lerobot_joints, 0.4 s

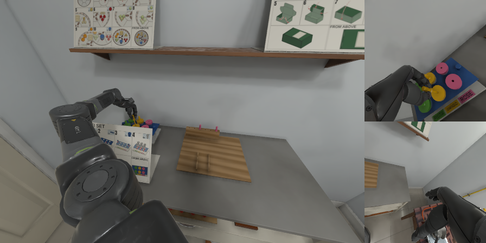R joints 126 49 -63 103 96 -116 55, 350 -233 588, 0 0 -100, 100 0 0, 96, tips 15 -12 123, 21 106 124, 4 106 125, -13 107 122, -28 104 102. L joints 91 99 -102 48 108 -50 -21, 236 841 186, -4 -3 -100, -82 -58 5, 6, tips 14 -34 125, 25 -54 126, 6 -56 125, -10 -41 64, -21 -40 57. Torso joints 389. Base. Head 50 35. Camera 46 70 658, 52 63 -58, 77 -64 0
{"right_j1.pos": 126.2, "right_j2.pos": 49.5, "right_j3.pos": -63.0, "right_j4.pos": 102.7, "right_j5.pos": 96.0, "right_j6.pos": -115.6, "right_j7.pos": 54.7, "right_grip.pos": 100, "right_thumb_x.pos": 15.0, "right_thumb_y.pos": -12.1, "right_thumb_z.pos": 123.1, "right_index_x.pos": 21.1, "right_index_y.pos": 105.7, "right_index_z.pos": 124.2, "right_middle_x.pos": 4.0, "right_middle_y.pos": 106.3, "right_middle_z.pos": 125.3, "right_ring_x.pos": -12.5, "right_ring_y.pos": 106.7, "right_ring_z.pos": 121.6, "right_little_x.pos": -28.1, "right_little_y.pos": 104.4, "right_little_z.pos": 102.2, "left_j1.pos": 91.3, "left_j2.pos": 99.0, "left_j3.pos": -101.6, "left_j4.pos": 48.2, "left_j5.pos": 108.5, "left_j6.pos": -49.6, "left_j7.pos": -21.1, "left_grip.pos": 6, "left_thumb_x.pos": 14.2, "left_thumb_y.pos": -34.2, "left_thumb_z.pos": 124.7, "left_index_x.pos": 24.8, "left_index_y.pos": -54.0, "left_index_z.pos": 125.8, "left_middle_x.pos": 6.1, "left_middle_y.pos": -55.9, "left_middle_z.pos": 125.4, "left_ring_x.pos": -9.5, "left_ring_y.pos": -40.8, "left_ring_z.pos": 63.7, "left_little_x.pos": -21.2, "left_little_y.pos": -39.5, "left_little_z.pos": 57.2, "t1.pos": 389.4, "forward.pos": 0.0, "left.pos": 0.0, "turn_left.pos": 0.0, "pan.pos": 50.4, "tilt.pos": 35.5}

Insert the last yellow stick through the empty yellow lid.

{"right_j1.pos": 126.2, "right_j2.pos": 49.4, "right_j3.pos": -63.1, "right_j4.pos": 102.7, "right_j5.pos": 95.9, "right_j6.pos": -115.6, "right_j7.pos": 54.7, "right_grip.pos": 100, "right_thumb_x.pos": 14.9, "right_thumb_y.pos": -12.0, "right_thumb_z.pos": 123.1, "right_index_x.pos": 21.1, "right_index_y.pos": 105.6, "right_index_z.pos": 124.3, "right_middle_x.pos": 3.9, "right_middle_y.pos": 106.3, "right_middle_z.pos": 125.3, "right_ring_x.pos": -12.6, "right_ring_y.pos": 106.7, "right_ring_z.pos": 121.6, "right_little_x.pos": -28.2, "right_little_y.pos": 104.3, "right_little_z.pos": 102.2, "left_j1.pos": 90.8, "left_j2.pos": 98.0, "left_j3.pos": -106.2, "left_j4.pos": 46.9, "left_j5.pos": 113.6, "left_j6.pos": -46.4, "left_j7.pos": -23.2, "left_grip.pos": 0, "left_thumb_x.pos": 15.7, "left_thumb_y.pos": -37.7, "left_thumb_z.pos": 123.7, "left_index_x.pos": 23.6, "left_index_y.pos": -51.4, "left_index_z.pos": 125.0, "left_middle_x.pos": 6.0, "left_middle_y.pos": -55.5, "left_middle_z.pos": 125.3, "left_ring_x.pos": -9.6, "left_ring_y.pos": -40.9, "left_ring_z.pos": 63.7, "left_little_x.pos": -21.1, "left_little_y.pos": -39.5, "left_little_z.pos": 57.1, "t1.pos": 389.4, "forward.pos": 0.1, "left.pos": -0.1, "turn_left.pos": 0.0, "pan.pos": 50.4, "tilt.pos": 35.4}
